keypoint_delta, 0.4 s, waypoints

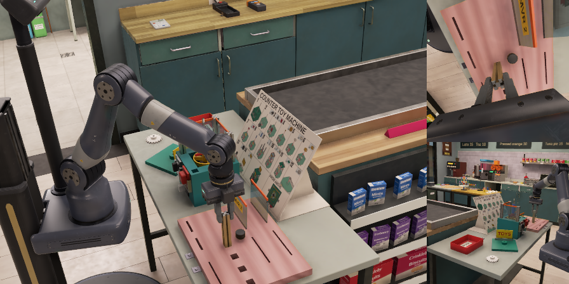R -30 896 1133, 0 100 0, 93 0 36, 24. Base. Camera 1805, -4 50 87, 100 7 0

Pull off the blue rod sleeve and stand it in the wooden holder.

R501497500488501496510501503 B500500501
